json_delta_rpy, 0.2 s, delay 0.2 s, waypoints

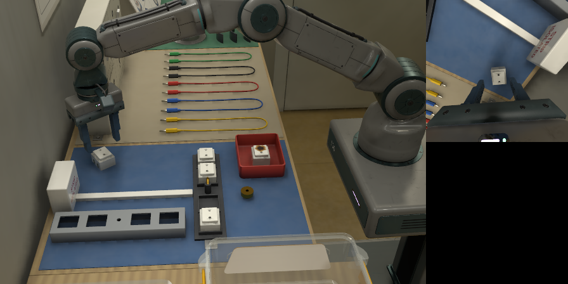R 738 39 62, -1 -1 -100, 85 53 -1, 58. Base. Camera 553 948 718, -5 -80 -60, -100 7 -1

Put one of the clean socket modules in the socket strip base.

{"arm": {"position": {"x": 1.6, "y": 1.9, "z": -8.8}, "rotation": {"roll": 0.0, "pitch": 0.0, "yaw": 0.1}}, "base": {"forward": 0.2, "left": 0.0, "turn_left": 0.0}}
